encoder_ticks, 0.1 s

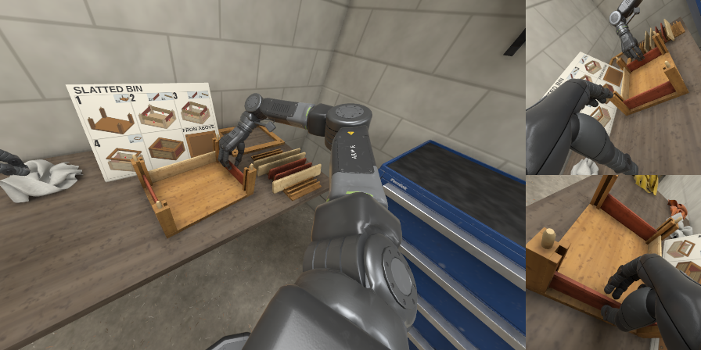R joints -50 110 45 71 144 -76 -84, 478 -459 64, -5 3 -100, 31 95 2, 16, tips 15 31 124, 23 62 125, 6 62 125, -10 41 65, -22 39 59. L joints 88 21 -45 69 105 -82 -44, 578 21 213, 1 -35 -94, -2 94 -35, 96, tips 15 12 123, 21 -106 124, 4 -106 125, -13 -107 122, -28 -104 102. Torso joints 185. Base. Head -54 36. Camera 126 -74 476, 37 -66 -65, -80 -58 13
1481,3302,2565,2854,3682,1187,1090,16,15,31,124,23,62,125,6,62,125,-10,41,65,-22,39,59,3045,2286,1532,2832,3241,1120,1552,96,15,12,123,21,-106,124,4,-106,125,-13,-107,122,-28,-104,102,185,0,0,2048,1428,2452

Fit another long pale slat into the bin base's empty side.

1542,3307,2571,2848,3669,1133,1133,16,15,31,124,23,62,125,6,62,125,-10,40,66,-22,39,59,3045,2287,1532,2833,3242,1120,1552,96,15,12,123,21,-106,124,4,-106,125,-13,-107,122,-28,-104,102,185,0,0,2048,1429,2452
